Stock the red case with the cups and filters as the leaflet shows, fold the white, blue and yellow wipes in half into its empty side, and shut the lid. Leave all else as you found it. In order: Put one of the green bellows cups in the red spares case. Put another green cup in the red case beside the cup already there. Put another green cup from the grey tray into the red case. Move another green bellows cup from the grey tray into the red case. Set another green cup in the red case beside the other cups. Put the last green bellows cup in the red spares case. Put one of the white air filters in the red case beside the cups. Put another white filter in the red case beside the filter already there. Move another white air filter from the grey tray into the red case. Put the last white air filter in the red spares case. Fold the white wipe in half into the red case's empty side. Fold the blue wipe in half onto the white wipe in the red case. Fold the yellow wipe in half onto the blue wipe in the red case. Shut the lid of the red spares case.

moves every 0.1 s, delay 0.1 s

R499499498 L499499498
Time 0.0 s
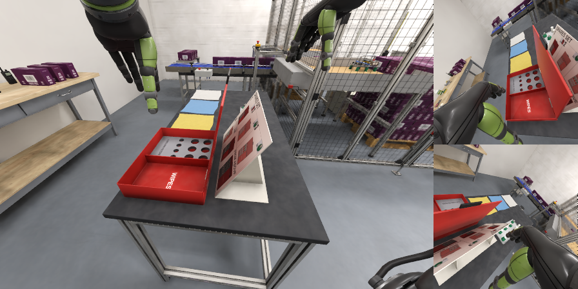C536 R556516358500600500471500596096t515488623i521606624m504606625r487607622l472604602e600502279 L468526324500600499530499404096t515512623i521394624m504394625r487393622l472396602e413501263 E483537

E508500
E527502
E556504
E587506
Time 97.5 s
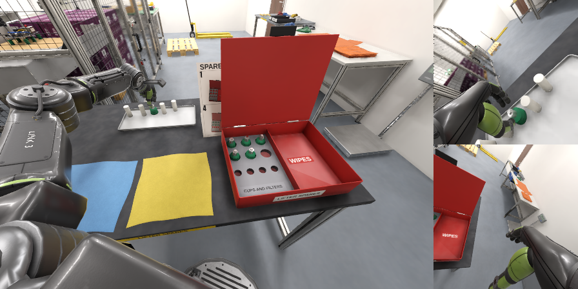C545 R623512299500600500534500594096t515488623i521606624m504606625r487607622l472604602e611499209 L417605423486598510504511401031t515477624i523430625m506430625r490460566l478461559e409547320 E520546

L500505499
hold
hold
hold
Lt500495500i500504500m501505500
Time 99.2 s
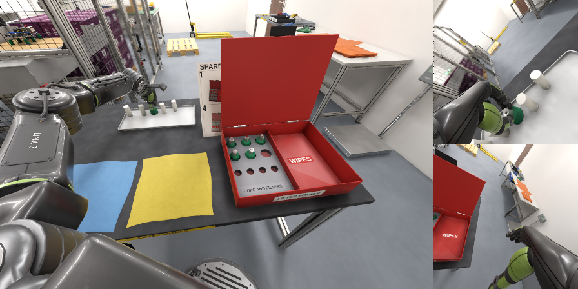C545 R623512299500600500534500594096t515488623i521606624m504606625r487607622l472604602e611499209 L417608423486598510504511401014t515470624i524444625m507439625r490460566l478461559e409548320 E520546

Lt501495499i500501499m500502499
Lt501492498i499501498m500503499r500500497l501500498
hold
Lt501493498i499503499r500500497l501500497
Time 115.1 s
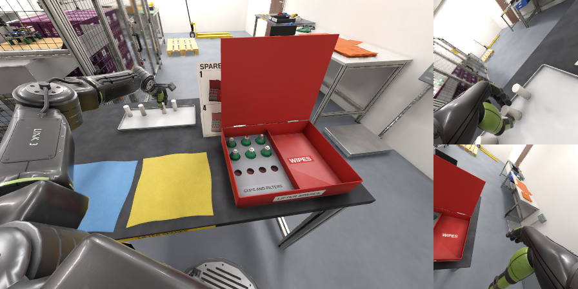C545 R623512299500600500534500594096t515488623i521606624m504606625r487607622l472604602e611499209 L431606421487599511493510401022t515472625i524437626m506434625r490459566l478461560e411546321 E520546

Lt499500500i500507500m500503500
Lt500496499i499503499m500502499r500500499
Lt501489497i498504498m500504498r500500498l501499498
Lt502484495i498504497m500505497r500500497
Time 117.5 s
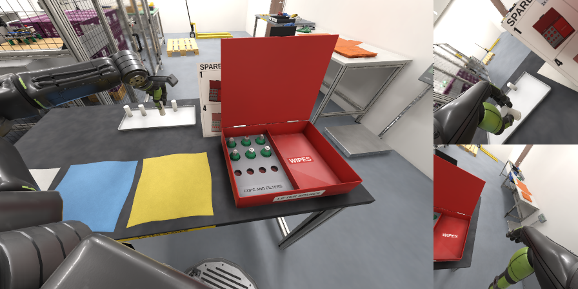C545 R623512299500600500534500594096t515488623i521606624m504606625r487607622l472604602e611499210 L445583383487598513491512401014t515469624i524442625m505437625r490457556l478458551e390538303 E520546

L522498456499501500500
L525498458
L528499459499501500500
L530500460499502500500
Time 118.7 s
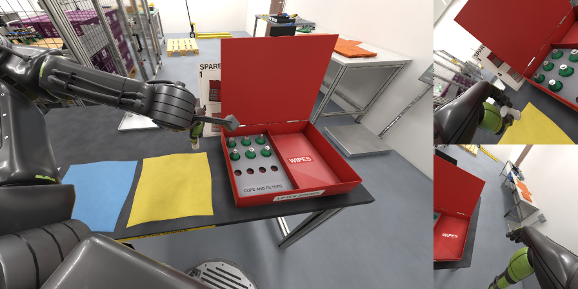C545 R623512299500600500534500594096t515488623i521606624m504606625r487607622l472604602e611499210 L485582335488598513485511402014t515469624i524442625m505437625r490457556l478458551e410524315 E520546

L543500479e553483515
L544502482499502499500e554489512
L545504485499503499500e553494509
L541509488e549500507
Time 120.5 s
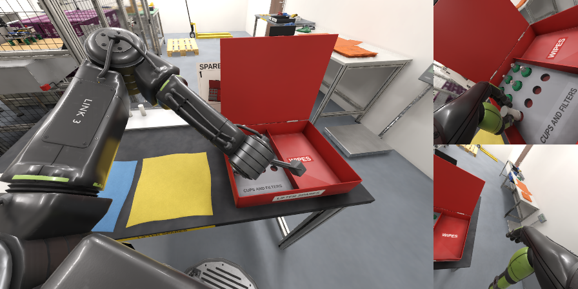C545 R623512299500600500534500594096t515488623i521606624m504606625r487607622l472604602e611499210 L518600326489598513479510403014t515469624i524443625m505438625r490457556l478458551e455525327 E520546

hold
hold
L499503500
L499507500
L499509500
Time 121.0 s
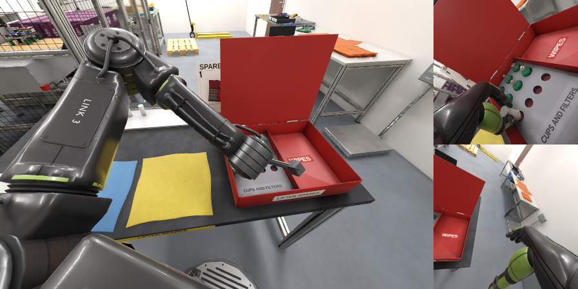C545 R623512299500600500534500594096t515488623i521606624m504606625r487607622l472604602e611499210 L518601326489598513479510403014t515469624i524443625m505438625r490457556l478458551e455526327 E520546

L499509500
L498509499
L498508499
L499504499
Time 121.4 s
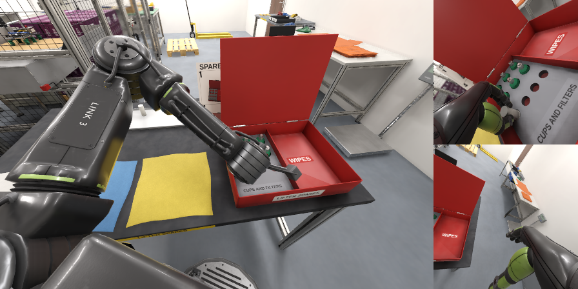C545 R623512299500600500534500594096t515488623i521606624m504606625r487607622l472604602e611499210 L518605326489598513479510403014t515469624i524443625m505438625r490457556l478458551e456528328 E520546

hold
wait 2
Lt501493498i499503499m500504498
Lt500501500i500501500m500501500
Lt500502500i500498500m500498500
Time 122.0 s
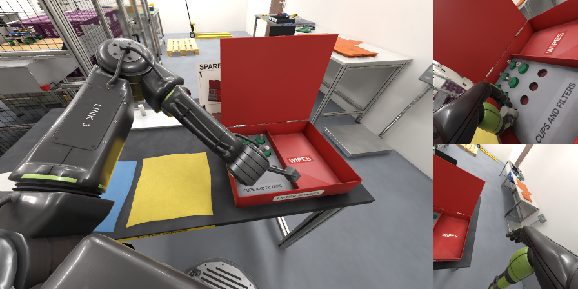C545 R623512299500600500534500594096t515488623i521606624m504606625r487607622l472604602e611499210 L518606326489598513479511403014t515469624i524442625m505438625r490457556l478458551e456529328 E520546

Lt500504500i500496500m500496500
Lt500510500i501486500m500489500r500501502l500501501
Lt500510500i500484500m500489500r500503503l501503503
Lt500506500i500489500m501493500r500502506l501502505
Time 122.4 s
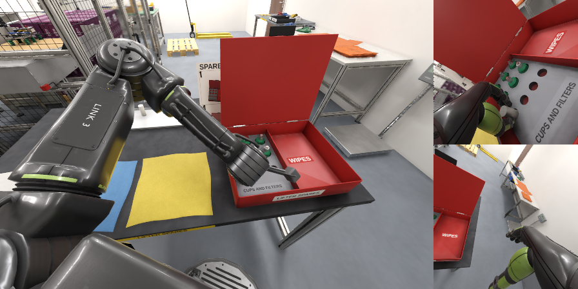C545 R623512299500600500534500594096t515488623i521606624m504606625r487607622l472604602e611499210 L518607326489598513479510403025t515475624i524437626m505432625r490458556l478459551e456529328 E520546

L499499500i499496500m501498500r500501504
Lr500500503l500500502
Lm500501500r500500502l500500502
Lr500500502
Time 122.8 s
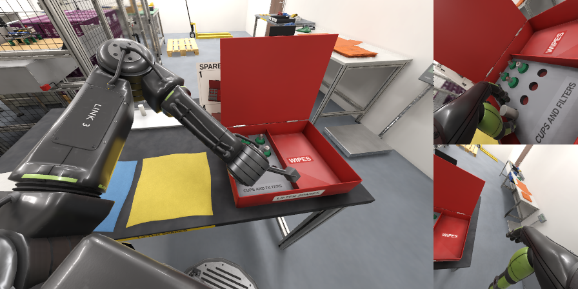C545 R623512299500600500534500594096t515488623i521606624m504606625r487607622l472604602e611499210 L518607326489598513479510403040t515481624i524426626m506426625r490460562l478461556e456529328 E520546

Lr500500502
Lr500500502l501500502
Lr500500502
Lr500500502
Ll500500501
hold
L499494499
L499486499e498489497
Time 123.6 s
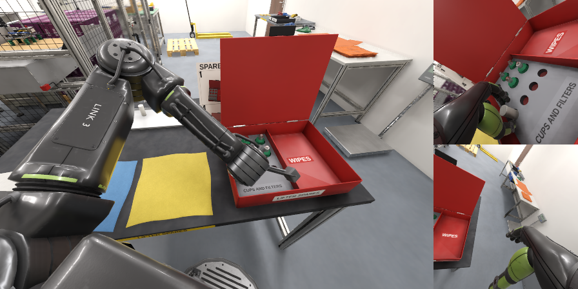C545 R623512299500600500534500594096t515488623i521606624m504606625r487607622l472604602e611499210 L518607326489598513479510403039t515481624i524426626m506426625r490460566l479461559e456529328 E520546

L497476498e494483495
L495468498e489479493
L487466500
L475467503
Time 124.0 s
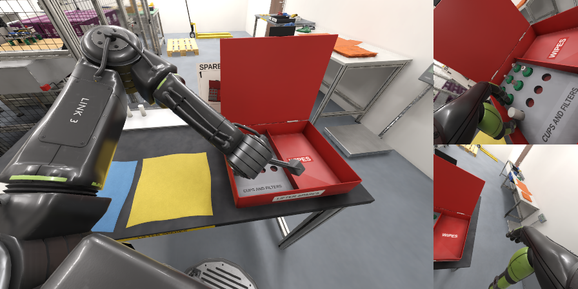C545 R623513299500600500534500594096t515488623i521606624m504606625r487607622l472604602e611499210 L517598326489599513479511403039t515481624i524426626m506426625r490460566l479461559e453523326 E520546

L464474508
L459484515
L457491520
L458495524e446508486
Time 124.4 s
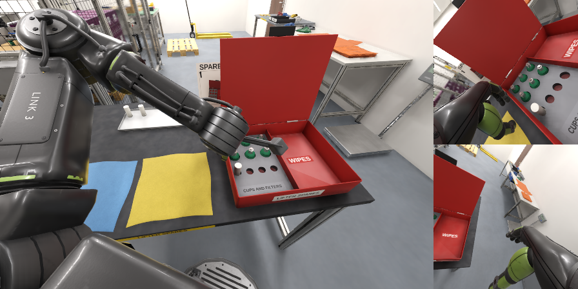C545 R623512299500600500534500594096t515488623i521606624m504606625r487607622l472604602e611499210 L504587329489599513479511403039t515481624i524426626m506426625r490460566l479461559e434519323 E520546

L461497528e450510484
L463499531e454515483
L465499533
L467500535
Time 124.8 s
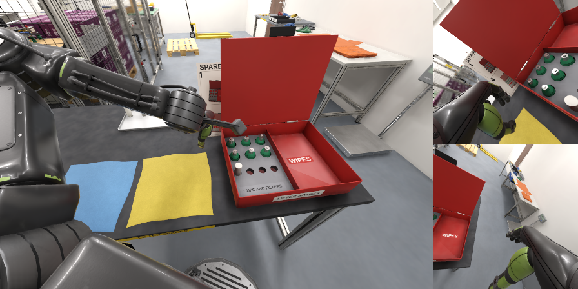C545 R623513299500600500534500594096t515488623i521606624m504606625r487607622l472604602e611499210 L487586341489599512479510403039t515481624i524426626m506426625r490460566l479461559e412524316 E520546

L469500536
L471500537501500501500
L472500539e485509490
L474500540e489505492
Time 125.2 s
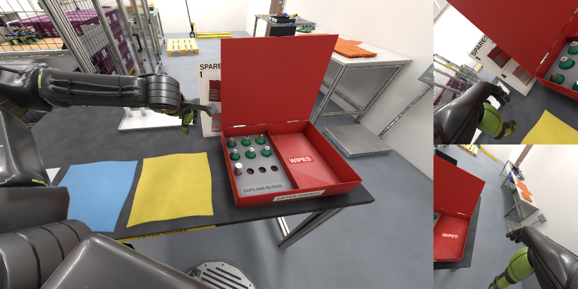C545 R623512299500600500534500594096t515488623i521606624m504606625r487607622l472604602e611499210 L474586357489599513478510403039t515481624i524426626m506426625r490460566l479461559e399532310 E520546

L476500540
L477501540
L478501541
L479501542
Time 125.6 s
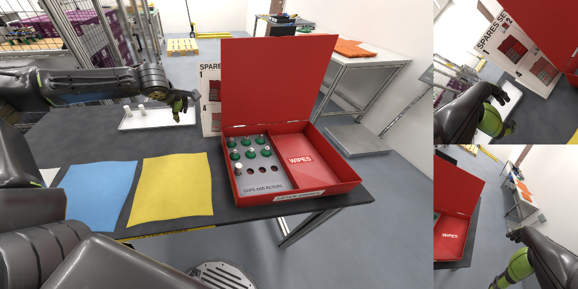C545 R623512299500600500534500594096t515488623i521606624m504606625r487607622l472604602e611499210 L463587375488599513478510403039t515481624i524426626m506426625r490460566l479461559e396534308 E520546

L481502542
L482503543
L483504543e516498513
L484504542e519499515
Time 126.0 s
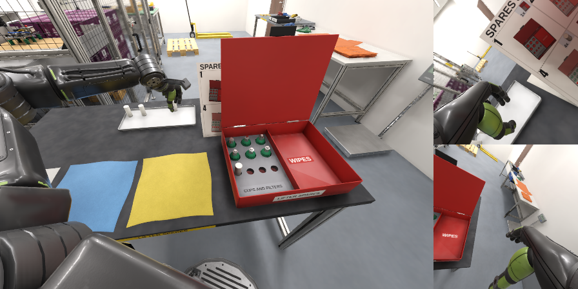C545 R623512299500600500534500594096t515488623i521606624m504606625r487607622l472604602e611499210 L454589394489599513478510403039t515481624i524426626m506426625r490460566l479461559e399536311 E520546

L485504542
L486506542
L489505540
L492504535500500500500
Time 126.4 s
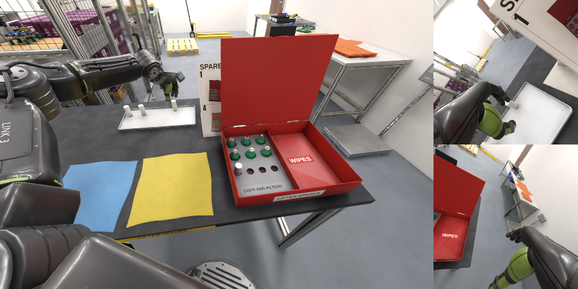C545 R623512299500600500534500594096t515488623i521606624m504606625r487607622l472604602e611499209 L447591413488599513478510403039t515481624i524426626m506426625r490460566l479461559e408537318 E520546

L494503528
L497503520
L499501512
hold
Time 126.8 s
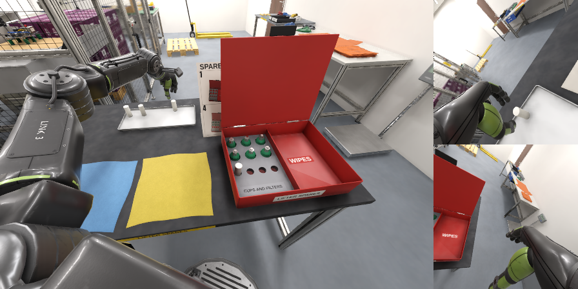C545 R623512299500600500534500594096t515488623i521606624m504606625r487607622l472604602e611499209 L443593426488599512478510403039t515481624i524426626m506426625r490460566l479461559e419542324 E520546

hold
hold
L500499499
L500503500t500501500i500499500m500498500
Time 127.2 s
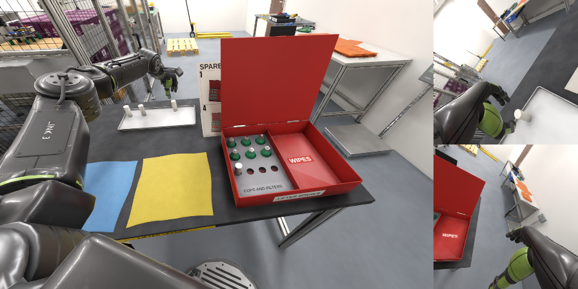C545 R623512299500600500534500594096t515488623i521606624m504606625r487607622l472604602e611499209 L443593427488598513478510403039t515481624i524426626m506426625r490460566l479461559e421542325 E520546

L500508501
L500513501
L500515501i500499500
L500516500
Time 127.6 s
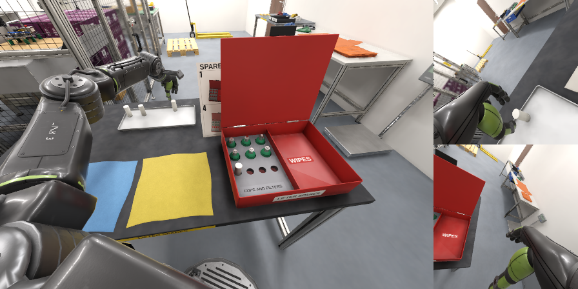C545 R623512299500600500534500594096t515488623i521606624m504606625r487607622l472604602e611499209 L443597428488598513478510403041t515481624i524425626m506425625r490460566l479461559e422544326 E520546

L500515500
L500515499
L500512499
L500508499
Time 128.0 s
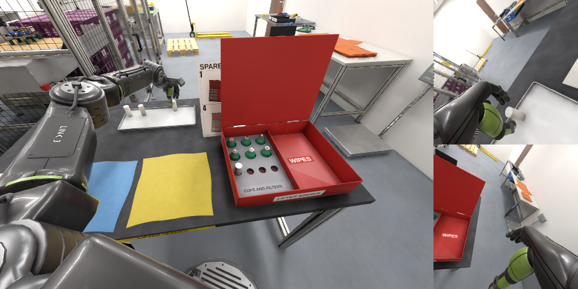C545 R623512299500600500534500594096t515488623i521606624m504606625r487607622l472604602e611499209 L443604429488598513478510403042t515482624i524425626m506424625r490460566l479461559e423548326 E520546

L500502499
hold
hold
hold
hold
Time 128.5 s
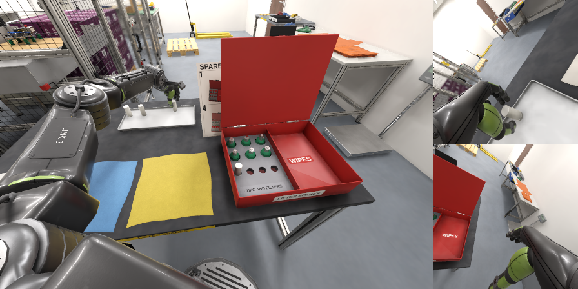C545 R623512299500600500534500594096t515488623i521606624m504606625r487607622l472604602e611499209 L443606429488598513478510403042t515482624i524425626m506424625r490460566l479461559e423549327 E520546

L501499498
hold
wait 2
Lt500495500i500506500m500505500
hold
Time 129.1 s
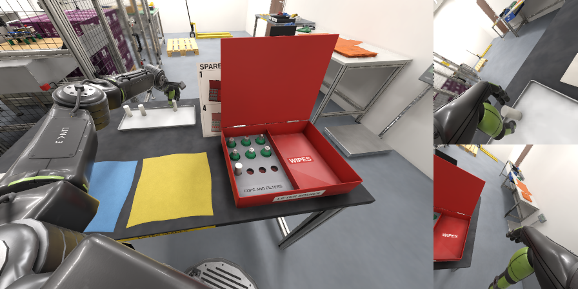C545 R623512299500600500534500594096t515488623i521606624m504606625r487607622l472604602e611499209 L444607428488598513478510403042t515481624i524425626m506425625r490460566l479461559e423549327 E520546

Li500506500m500505500
Lt500496500i500506500m500505500
Li500506500m500505500
Lt500497500i500506500m500505500
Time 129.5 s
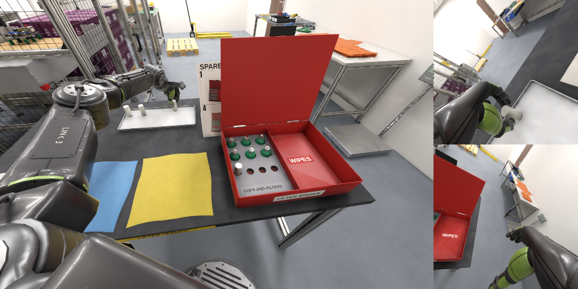C545 R623512299500600500534500594096t515488623i521606624m504606625r487607622l472604602e611499209 L444607428488598513478510403028t515476624i524433626m506432625r490460566l479461559e423549327 E520546

Lt500496500i500506500m500505500
Lt500496500i500506500m500505500
Lt500496500i500506500m500505500
Lt500501500i500506500m500502500
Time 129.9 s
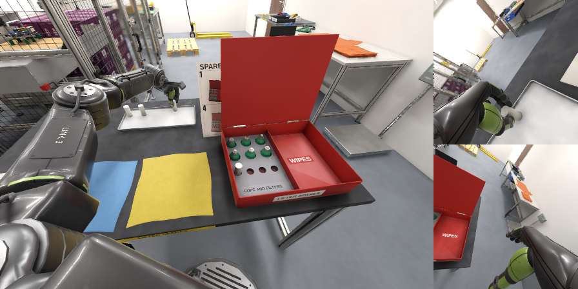C545 R623512299500600500534500594096t515488623i521606624m504606625r487607622l472604602e611499209 L444607428488598513478510403019t515472624i524440626m506437625r490460566l479461559e423549327 E520546

Lt500496499i500502499m500501499
Lt501490497i499503498m500503498r500500498l500500498
Lt502485497i499504498m500505498r500500497l501500497
Lt501489497m500504498
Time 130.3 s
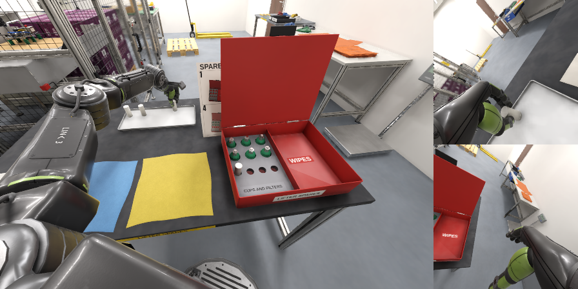C545 R623512299500600500534500594096t515488623i521606624m504606625r487607622l472604602e611499209 L444607428488598513478510403016t515471624i524442625m506438625r490460565l479461558e423549327 E520546

Lt501490498m500505498r500500497l501499497
Li499506498r500500497
Lr500500497l500500498
Lt501490497r500500497l500500498
